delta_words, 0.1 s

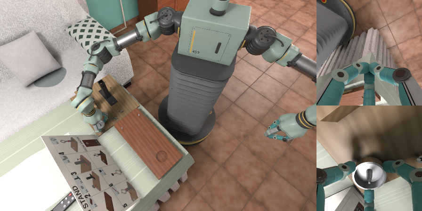R -340 863 377, 0 100 0, 95 0 -31, 51, tips 0 -33 146, 29 16 146, -30 17 146. L 468 676 247, -20 98 5, 65 17 -74, 0, tips 0 8 147, 6 -3 148, -6 -3 148. Base. Camera 1656, -1 87 50, 100 1 0

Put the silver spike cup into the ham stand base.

R right 4 up 8 near 2 close 16t500509497i487493495m513493496 L right 0t500496498i494504496m506503496 B500500500
